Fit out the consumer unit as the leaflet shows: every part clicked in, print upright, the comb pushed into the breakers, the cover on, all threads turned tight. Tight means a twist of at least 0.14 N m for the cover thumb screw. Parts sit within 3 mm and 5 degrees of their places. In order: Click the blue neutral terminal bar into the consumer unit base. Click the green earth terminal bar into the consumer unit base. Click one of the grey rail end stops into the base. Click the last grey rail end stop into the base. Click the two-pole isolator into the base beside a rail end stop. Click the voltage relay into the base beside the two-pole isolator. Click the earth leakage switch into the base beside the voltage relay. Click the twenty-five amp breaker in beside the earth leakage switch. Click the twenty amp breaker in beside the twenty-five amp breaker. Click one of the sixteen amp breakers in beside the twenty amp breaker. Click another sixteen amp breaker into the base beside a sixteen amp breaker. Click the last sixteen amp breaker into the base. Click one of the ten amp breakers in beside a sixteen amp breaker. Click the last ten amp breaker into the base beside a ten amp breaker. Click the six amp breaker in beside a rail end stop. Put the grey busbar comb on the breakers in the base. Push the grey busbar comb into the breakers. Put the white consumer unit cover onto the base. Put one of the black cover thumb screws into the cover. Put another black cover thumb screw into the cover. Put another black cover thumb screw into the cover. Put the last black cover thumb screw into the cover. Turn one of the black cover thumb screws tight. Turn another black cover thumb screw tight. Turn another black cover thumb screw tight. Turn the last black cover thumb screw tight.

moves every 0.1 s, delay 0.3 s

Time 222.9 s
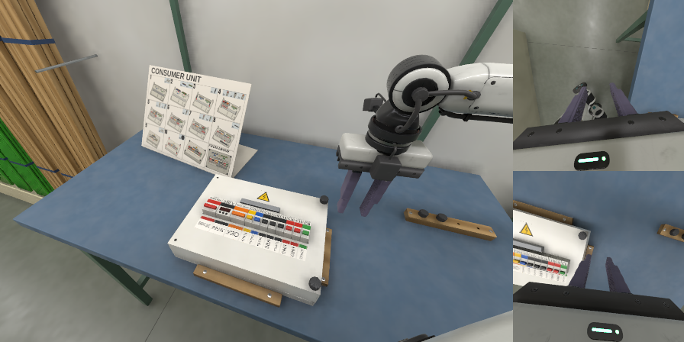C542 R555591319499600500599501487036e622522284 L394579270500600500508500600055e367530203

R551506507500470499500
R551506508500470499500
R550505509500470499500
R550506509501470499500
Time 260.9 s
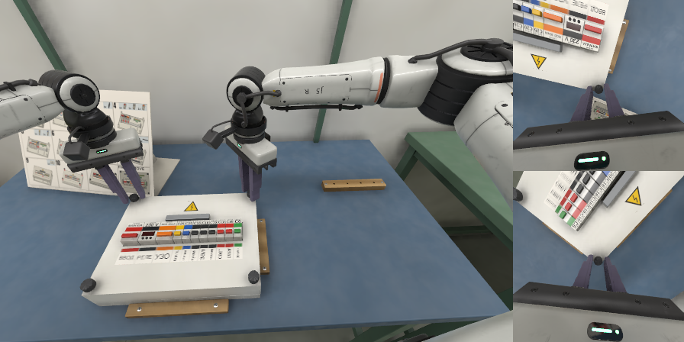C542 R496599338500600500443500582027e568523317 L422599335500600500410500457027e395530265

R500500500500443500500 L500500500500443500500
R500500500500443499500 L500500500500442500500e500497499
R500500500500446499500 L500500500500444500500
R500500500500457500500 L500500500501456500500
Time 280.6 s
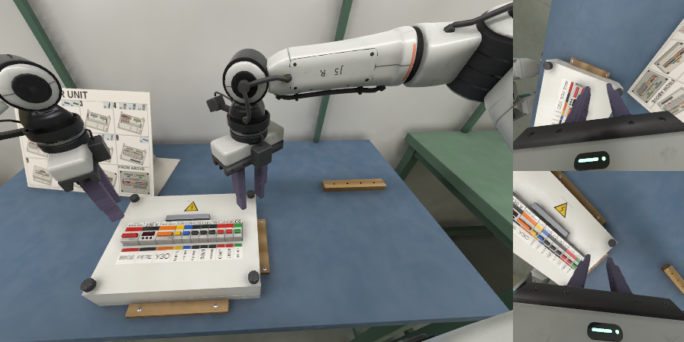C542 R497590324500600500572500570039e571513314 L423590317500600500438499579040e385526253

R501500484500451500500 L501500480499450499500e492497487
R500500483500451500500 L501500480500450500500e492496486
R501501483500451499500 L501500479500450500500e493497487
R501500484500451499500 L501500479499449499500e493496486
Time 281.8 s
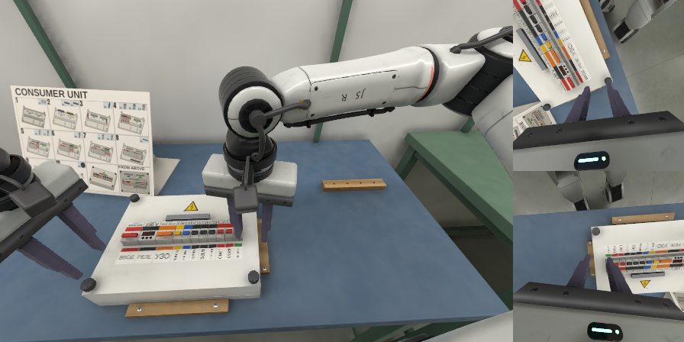C542 R498590302499600500400499508039e572519316 L425590290500600500486500401040e374522234

R501502484500452500500e495503501 L500515495500489500500
R501503485499453500500 L500510498500495500500
R501506486500458499500 L500505499
R500510488500464499500 L500502500
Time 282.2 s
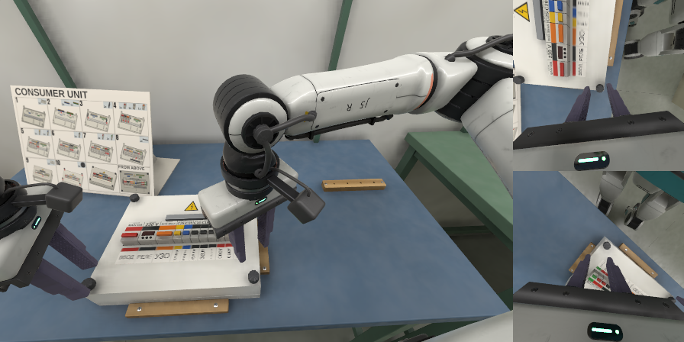C542 R498589296500600501417500444039e570521317 L425595284500600500529500404040e372525231

R500514490500473500500
R501516493500481500500
R500513496500489500500
R500509499
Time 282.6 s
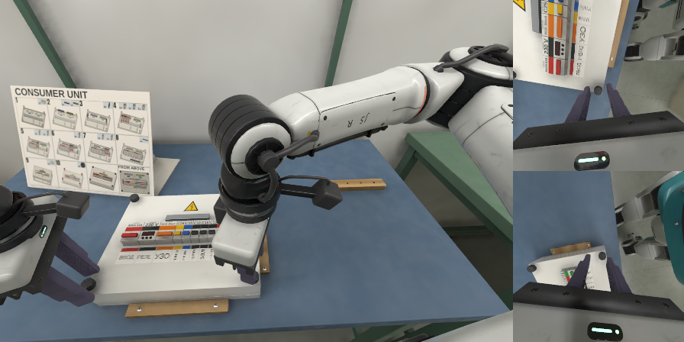C542 R498592289500600500477500403039e568524317 L425599283500600500536500407040e372526230

R500505500
R500502500500500500500
R500500500
hold
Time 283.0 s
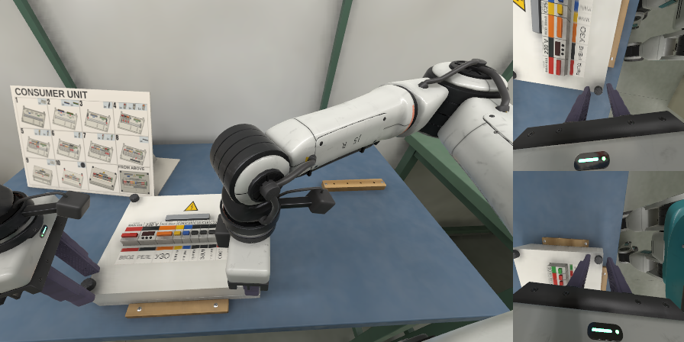C542 R498598287500600500496500400039e567528318 L425599283500600500536500407040e372526230

R500500500500500500461 L500500500500500500460
R500500500500497500500 L500500500500497500500
R500500500500496500500 L499500501500496500500
R500499500500502500500 L499500501500502500500e501495500
R500500500500509500500 L500500500500509500500e501495500
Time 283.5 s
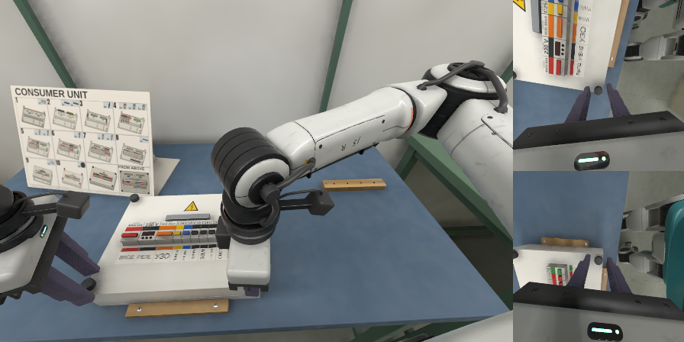C542 R498599287500600500496500400039e567528318 L425599283500600500536500407040e372526231

R500500500500517500500e501496500 L500500500500517500500
R500500500500525500500 L500500500500526500500
R500500500500538500500 L500500500500539500500
R500500500499548500500 L499500500500550500500
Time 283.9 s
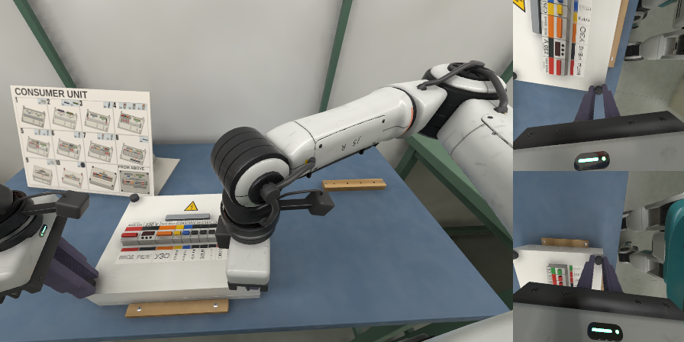C542 R498599287500600500495500400018e566528318 L425598284500600500535500406018e372524230

R500500500500552500500e503494500 L499500501500555500500
R500500500500554500500 L500500501500556500500
R500500499500554500500 L500500501500555500500e500500501
R500500499500553501500 L500500501500555500500
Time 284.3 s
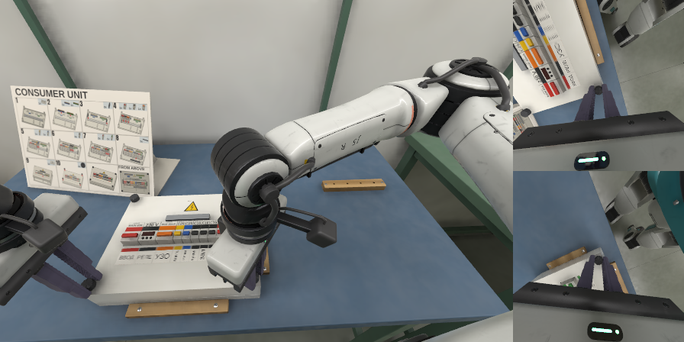C542 R498599287500600500441500419018e567527318 L425599283500600500476500403018e372526230

R499500499500553501500 L500500502501556500500
R499500499500554500500e499492499 L500500502501556500500
R499500499499553501500 L501500502501555500500e500500500
R499500499500553501500 L501500502501555500500
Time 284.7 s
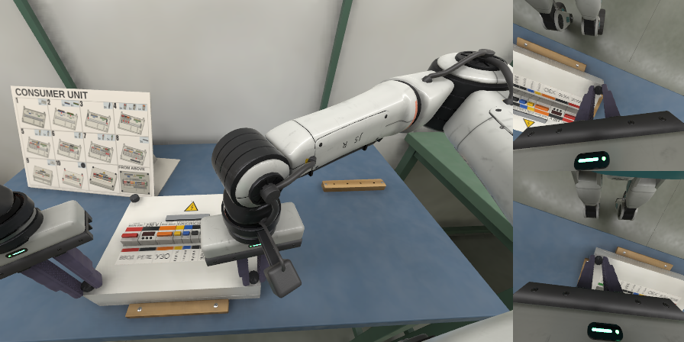C542 R499599287500600500401500489018e567525318 L425599283500600499411500454018e372527231

R498500499500554501500 L501500502500556500500
R498500499500554501500 L501500502500556500500e499500500
R498500500500553501500 L502500502501556499500
R498500500500553501500e501493499 L502500501501555499500
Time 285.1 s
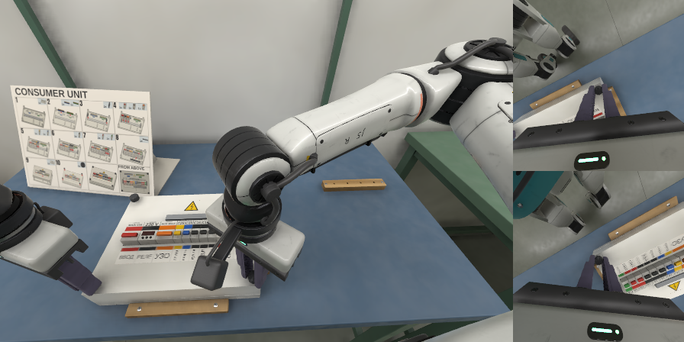C542 R499599287501600500424500566018e567522317 L425598283500600500407500537018e372527231

R498500500500554501500 L502500501500555499500
R498500500500553501500 L502500501500556499500
R498500501500553501500 L502500501500556499500e500501500
R498500501501554501500e499491498 L502500501500556499500
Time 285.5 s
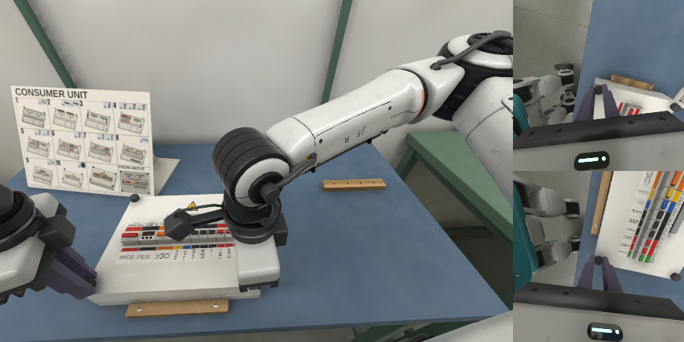C542 R499599287501600500497500600018e567520317 L425599283499600500468500595018e372528231

R498500501501554501500 L502500500500556499500
R498500501501553500500 L502500500499555500500
R498500501500553500500e498490497 L502500500499555500500e500500502
R499500502500554501500 L502500500499556500500
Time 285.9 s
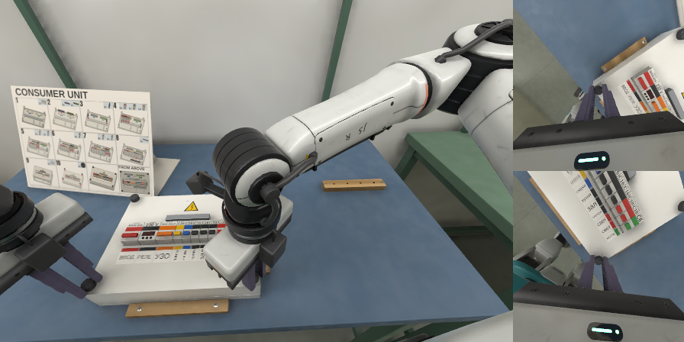C542 R499599287500600500572500570018e566517316 L424599284499600500551500586018e371529231

R499500502501554500500 L501500500500556500500
R499500502501552500500 L501500499500554500500
R499500501501545500500 L501500499499547500500e500500501
R500500501501535500500 L501500499499537500500
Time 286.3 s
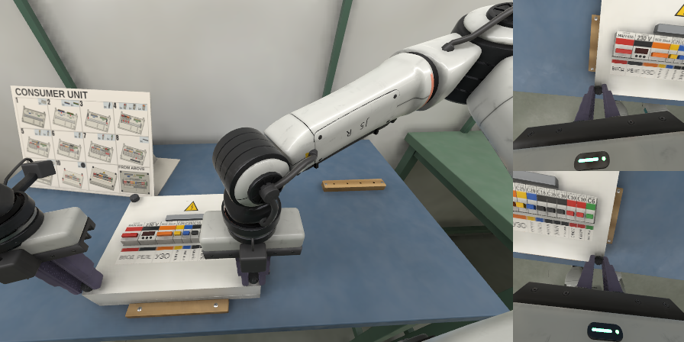C542 R499599286500600499600500494018e566513315 L425599284500600500598500518018e372530231

R500500501500520500500 L500500499500521500500
hold
hold
R500500501501499500510 L500500500500498500510
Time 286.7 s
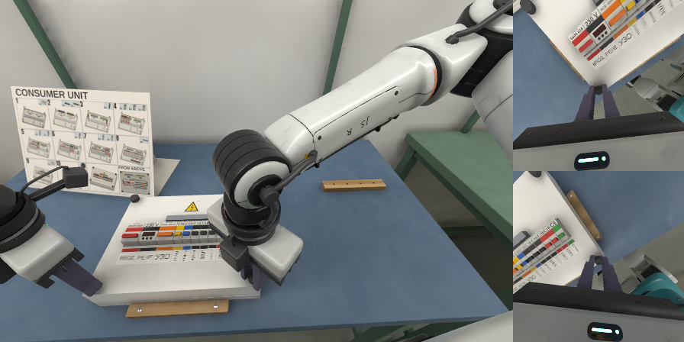C542 R499599286500600500574500432018e565511314 L425599284500600500586500449018e371531231

R500500501501497500509 L500500500500497500509
R499500501500492500500 L500500500500492500500
R499500501500485500500 L500500500500485500500
R500500500500469500500 L500500500500469500500e502496502
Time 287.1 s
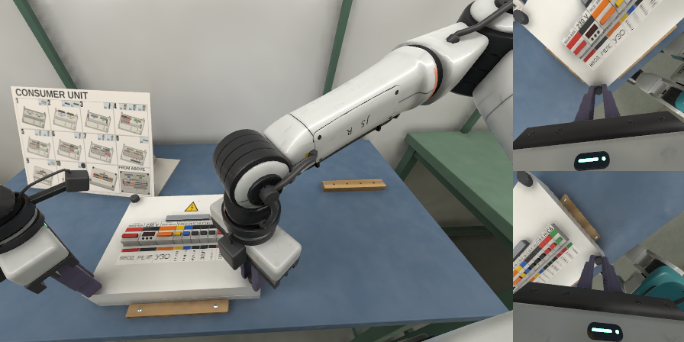C542 R499599286500600500570500428018e565511314 L425599284500600500583500445018e371531231

R500500500500454500500 L500500500500454500500
R500500500500448500500 L500500501500448500500
R500500500500447500500 L500500500500446500500
R500500500500447500500e502505501 L500500500500446500500e500496501
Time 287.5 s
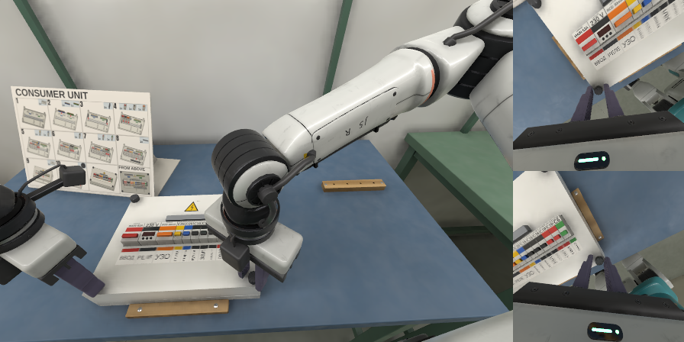C542 R498599287500600500587500450027e565512315 L425599284500600500595500470027e371531231

R500500500500447500500 L500500500500447500500
R500499500500447500500 L500499500500447500500
R500500500500447500500 L500500500500446500500
R500501500500447500500e502505501 L500500500500446500500e500497502
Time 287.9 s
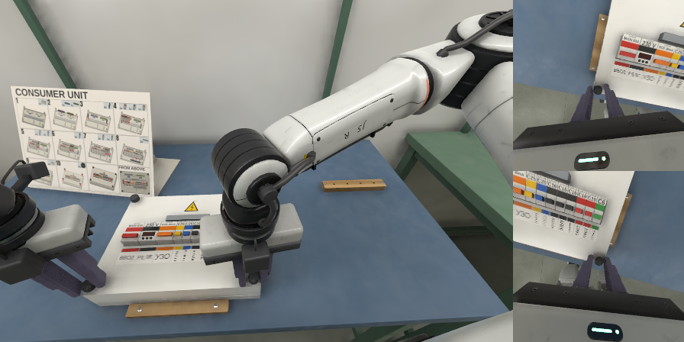C542 R498599287500600500596500529027e566515316 L425599284500600500587500549027e372530231

R500500500500447500500 L500500500500447500500
R500500500500447500500 L500500500500447500500
R500500500500447500500 L500500500500447500500e501497501
R500500500500447500500 L500500500500447500500
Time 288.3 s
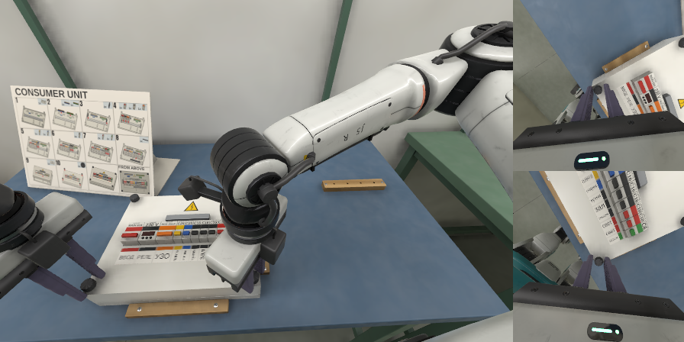C542 R498599287500600500544500590027e566518316 L425599284500600500523500597027e372529231

R500500500500447500500 L500500500500446500500
R500500500500447500500e501504501 L500500499500446500500e500498499
R500500500500447500500 L500500500500447500500
R500500500500447500500 L500500500500447500500
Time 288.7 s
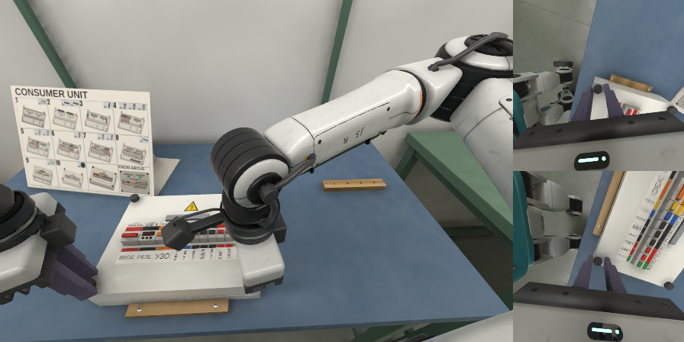C542 R498599287500600500464500593027e566521317 L425599284500600500444500583027e372528231

R500500500500447500500 L500500500500446500500e501497501
R500500500500447500500 L500500500500446500500
R500500500500447500500e499502500 L500500500500447499500
R500500500500447499500 L500500500500447499500
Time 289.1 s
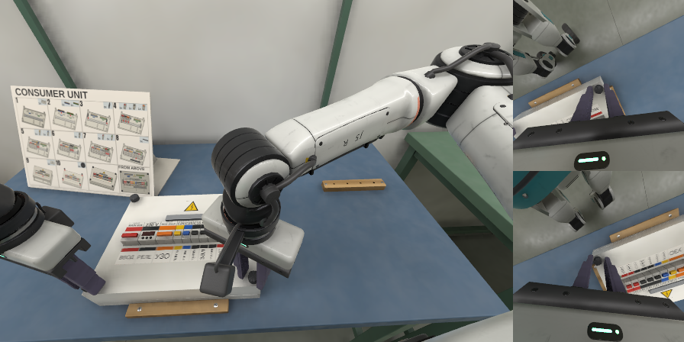C542 R498599287500600500407500537027e567524317 L425599284500600500401499515027e372528231

R500500500500447499500 L500500500500447500500e501498501
R500501500500448500500 L500500500500447500500
R500500500500448500500 L500500500500446500500e501495500
R500500500500447500500 L500500500500446500500
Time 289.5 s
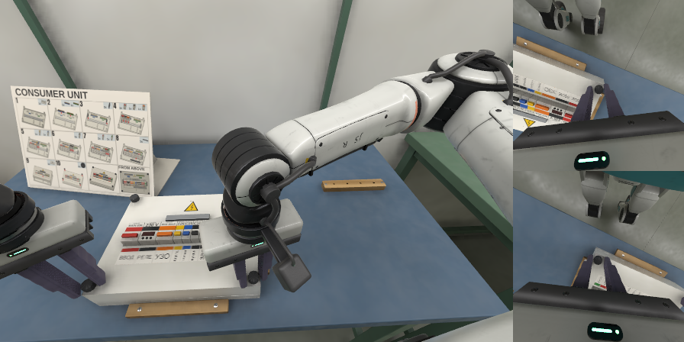C542 R498599287500600500409500458027e567526318 L425599284500600500422500437027e372527231

R500500500500449500500e499502500 L500500500500449500500
R500500500500459500500 L500500500500460500500
R500500500500472500473 L500500500500472500473
R500500500500483500500 L500500500500483500500
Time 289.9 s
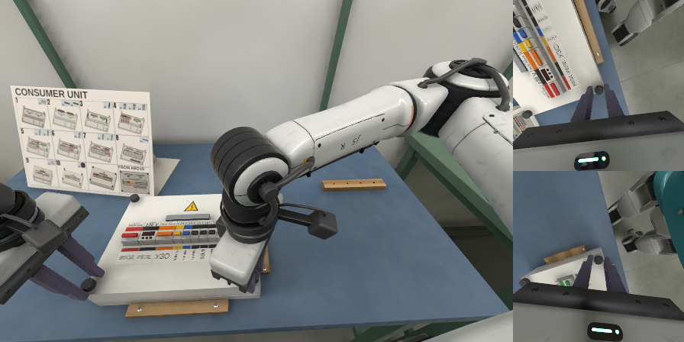C542 R498599287500600500469500405027e567528318 L425599284500600500494500400027e372525231

R500500500500492500500 L500500500500491500500
R500500500500499500500 L500500500500498500500
R500500500501505500500 L500500500500505500500
R500500500501515500500 L500500501501515500500
